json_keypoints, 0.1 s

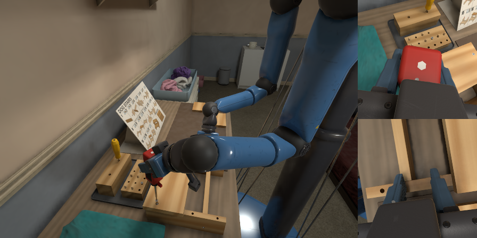R 324 70 97, 1 54 -84, 100 -1 0, 39. L 484 320 287, 66 -41 -63, -53 -85 -1, 46. Base. Camera 325 693 681, 16 -84 -52, -98 -19 0
{"right": {"points": [322.4, 5.6, 198.4, 293.8, 70.5, 97.2, 353.3, 69.7, 97.4]}, "left": {"points": [404.8, 368.7, 362.8, 466.2, 291.9, 286.5, 501.1, 348.0, 286.8]}, "base": [0.0, 0.0, 0.000]}

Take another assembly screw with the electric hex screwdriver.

{"right": {"points": [321.7, 6.6, 191.4, 293.0, 70.3, 89.3, 352.6, 69.6, 89.5]}, "left": {"points": [407.0, 369.0, 352.1, 469.2, 295.2, 275.5, 499.8, 342.5, 275.5]}, "base": [0.1, 0.0, 0.000]}
